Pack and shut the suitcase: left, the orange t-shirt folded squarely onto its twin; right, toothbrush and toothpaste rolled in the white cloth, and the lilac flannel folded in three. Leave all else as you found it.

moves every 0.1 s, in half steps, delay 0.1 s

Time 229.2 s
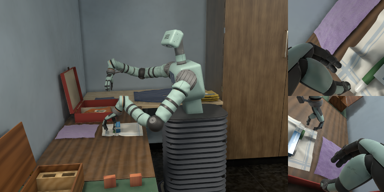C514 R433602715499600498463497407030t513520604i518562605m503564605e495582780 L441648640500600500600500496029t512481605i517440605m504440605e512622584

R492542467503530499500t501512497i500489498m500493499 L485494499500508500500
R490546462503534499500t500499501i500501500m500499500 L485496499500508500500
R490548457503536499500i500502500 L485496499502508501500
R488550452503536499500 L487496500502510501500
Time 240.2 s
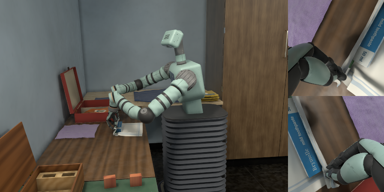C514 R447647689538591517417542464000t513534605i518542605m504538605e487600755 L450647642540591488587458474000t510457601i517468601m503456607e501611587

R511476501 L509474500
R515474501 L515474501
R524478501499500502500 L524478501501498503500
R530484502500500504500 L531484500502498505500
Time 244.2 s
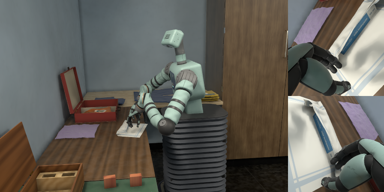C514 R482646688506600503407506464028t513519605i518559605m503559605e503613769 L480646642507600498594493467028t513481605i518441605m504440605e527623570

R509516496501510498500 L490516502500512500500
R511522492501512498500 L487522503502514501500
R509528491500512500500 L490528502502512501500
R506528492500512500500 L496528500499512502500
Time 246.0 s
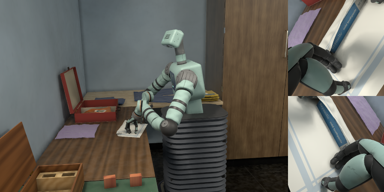C514 R484656685507600502403507478028t513519605i518559605m503559605e507621764 L477656642506600497589493454028t513481605i518441605m504440605e530623568

hold
L504498500
R504498500500498500500 L509498500500498500500
R506500501500494500500 L513498500500496500500
R506500501500492500500 L518500500500494500500
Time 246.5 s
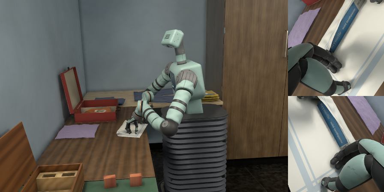C514 R485656685507600502403507477028t513519605i518559605m503559605e507621764 L478657642506600497589493455028t513481605i518441605m504440605e531624568

R509498500500492500500 L522502500500492500500
R511498501500490500500i500500501 L525500499500490500500
R511500501500490500500 L528500498500488500500
R512498499500490500500 L530500499500488500500
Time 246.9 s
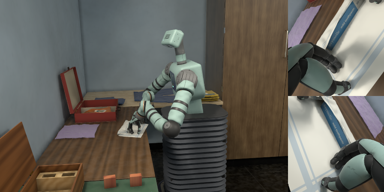C514 R486656685507600503404507471028t513519605i518560605m503559605e507620765 L482657642507600497592493460028t513481605i518441605m504441605e534625568

R512500499500488500500 L530498499500490500500i499500500
R511500501498488499500 L528498498500490500500
R511498501500490500500 L525500499500490500500
R509498500500490500500 L522500500498490499500
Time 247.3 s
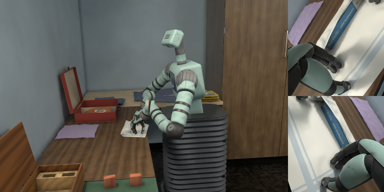C514 R488656685506600503408506462028t513519605i517560606m503559605e507619768 L489657641506600499595494469028t513481605i517441605m504440605e540629569

R509500500500492500500 L521500499498492499500i501500500
R506500501500494500500i501499499 L516500499500494500500
R504500500
L504500500
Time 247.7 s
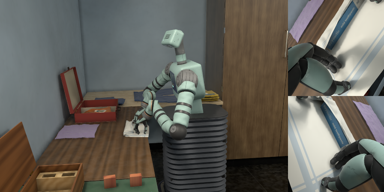C514 R489656685506600503410506458028t513519605i518560606m503559605e507618769 L492657641506600499596494474028t513481605i518441605m504440605e542630570

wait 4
Ri499501500
Ri499501501
L504500500499500497500
R500498500501498498500 L508500502i499500500m499500500
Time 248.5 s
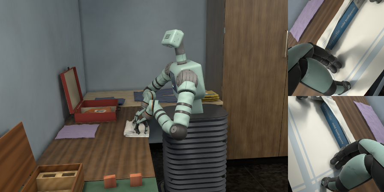C514 R489656685506600503410506457028t513519605i518559605m503559605e507618769 L492657641507600498597493475028t513481605i518441605m504440605e542631571

L511500501498500495500
L513500502
R500500500 L513500502498500495500
L511500501
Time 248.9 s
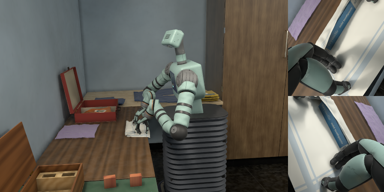C514 R489656685506600503410507457027t513519605i517558605m503559605e507618769 L495657642510599497596490475028t513481605i517440605m503440605e543631572

Ri500502500 Lm501500500
Li501500501
Ri500503500
Li501500500
R499498502 Li501500500
L502500501
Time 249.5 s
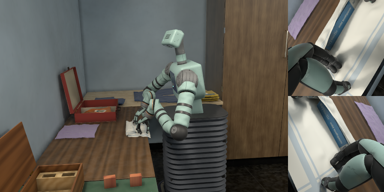C514 R489656685506600503410507457028t513519605i517559605m503559605e507618769 L495657641510599497596490475028t513481605i518441606m504440605e543632572

R504492502499502502500 L502494501499500502500
R506486501498504504500 L504486502502498505500
R509480500497504505500i500499500 L504478502503498508500
R511476501496506507500 L504476500502498510500
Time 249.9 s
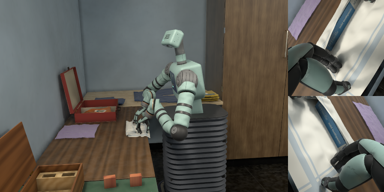C514 R489655685505600502409505458029t513519605i517561605m503559605e507618769 L495655642508600498597492476028t513481605i518440606m504440605e544632572

R508480502497506505500 L504478500502498510500i499500500
R506484501498504504500 L503482499503498508500
R504490500 L502488501502500505500
R503494499499500502500
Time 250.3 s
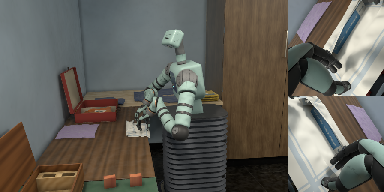C514 R491651685501600500408501462028t513519605i517560605m503559605e508619768 L496651642501600500597499477028t513481605i518440606m504440605e545632571

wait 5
L502498501
hold
hold
B496500500
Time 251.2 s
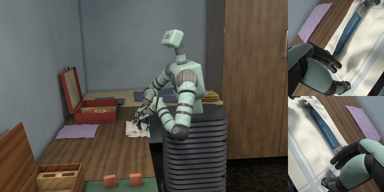C514 R491651685501600500408500461028t513519605i517560605m503559605e508619769 L496651642501600500597499477028t513481605i517440606m504440605e545632571

B485500500
B470500500
L511494501 B457500500
B449500500
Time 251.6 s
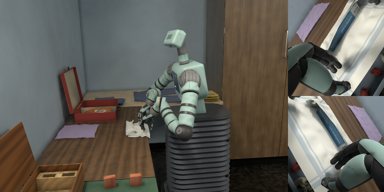C514 R502651686501600500408501461028t513519605i517560605m503559605e521619769 L507651642501600500597499477028t513481605i517440606m504440605e557632572

B447500500
B452500500
B461500500
B475500500
